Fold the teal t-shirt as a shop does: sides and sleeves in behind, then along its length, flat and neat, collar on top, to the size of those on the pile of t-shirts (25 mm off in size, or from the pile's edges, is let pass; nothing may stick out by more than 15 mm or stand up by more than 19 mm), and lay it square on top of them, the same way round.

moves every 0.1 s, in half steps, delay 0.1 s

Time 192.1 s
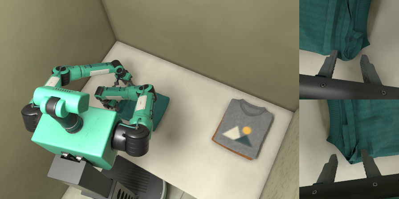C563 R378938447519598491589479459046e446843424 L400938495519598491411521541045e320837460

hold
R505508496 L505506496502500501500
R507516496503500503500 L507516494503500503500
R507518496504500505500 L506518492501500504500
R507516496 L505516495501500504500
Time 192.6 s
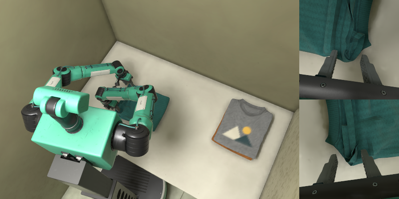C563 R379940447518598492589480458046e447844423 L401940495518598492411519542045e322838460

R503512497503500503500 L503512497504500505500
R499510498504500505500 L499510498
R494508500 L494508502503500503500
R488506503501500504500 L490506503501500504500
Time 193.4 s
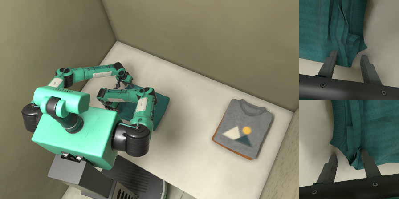C563 R376944448513599494590486458046e446846421 L399944496513599494410515542045e324839459

R483498507 L483498507
R485498504 L483496507
R485494504 L483494507e493492506
R485490504 L485490504
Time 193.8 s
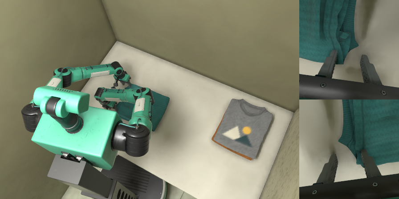C563 R372944450513599494590486458046e441846421 L395944498513599494410515542045e321839459

R491484505e489488507 L488484503
R496480501 L496480499
R503476497 L505474495
R512474492499500498500 L512474491499500498500
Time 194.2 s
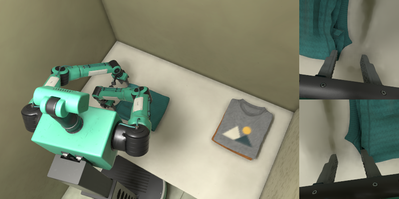C563 R370941451513599494590486458046e439845422 L392941499513599494410515542045e319836460

R516480491499500496500 L514480492499500496500
R518490489499500496500 L516490491
R520496488497500497500 L518496489499500496500
R522498490496500495500 L522496488498500494500
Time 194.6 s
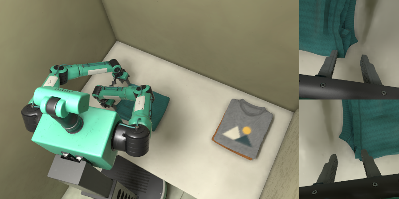C563 R373938450515599493589483458046e443843423 L395937498515599493411516542045e318835461

R525498487498500494500 L523498485496500495500
R525498487499500496500 L525496487
R516498491 L516496491499500498500
R507498496499500498500
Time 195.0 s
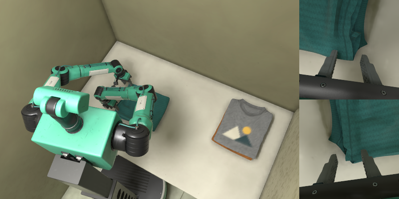C563 R378938448518598492589480459046e446843423 L400937496518598491411520541045e320836460

R501498498
hold
L501500498
R501506498 L501506498
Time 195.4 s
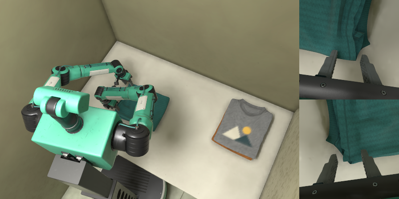C563 R378937447519598491589479459046e446843423 L400937495519598491411521541045e320837460

R501512498 L501512498
R499518498 L501516498499500498500
R499520498e483506498 L499520498
R499522498499500498500 L500522500
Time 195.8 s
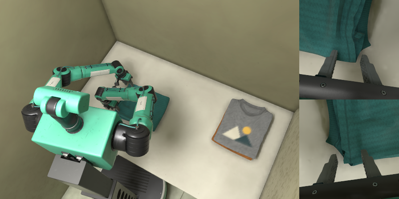C563 R378940447519598491589479459046e445845422 L401940495520598491412522541045e321838459

R500520500 L500520500
R499518498 L502518499
R501514498500500500500 L500514500499500498500
R501508498 L499506498
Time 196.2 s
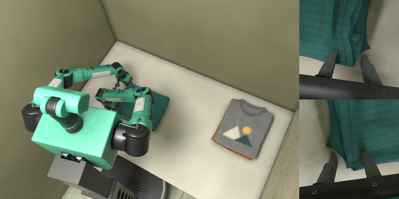C563 R378945447520597491588477459046e442846421 L400945496520598491412522541045e324841457

hold
hold
R505504496499500498491 L505504496500500500491
R509506495499500496500 L509506494499500498500
